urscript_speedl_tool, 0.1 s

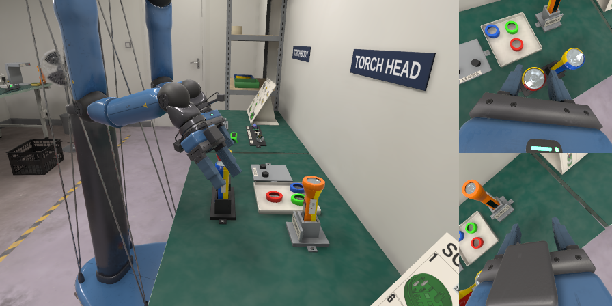R 0 292 612, 58 74 -33, -50 0 -87, 66. L -11 322 913, 55 74 -38, -58 0 -82, 53. Base. Camera 511, 1 36 93, 100 -2 0

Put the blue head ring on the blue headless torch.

speedl(in_tool([0.000, 0.000, 0.000, 0.00, 0.00, 0.00]), a=5) # right
rq_move(76) # right
speedl(in_tool([0.073, -0.005, -0.081, -0.01, -0.03, -0.07]), a=5) # left
rq_move(112) # left
set_base([0.000, 0.000, 0.00])
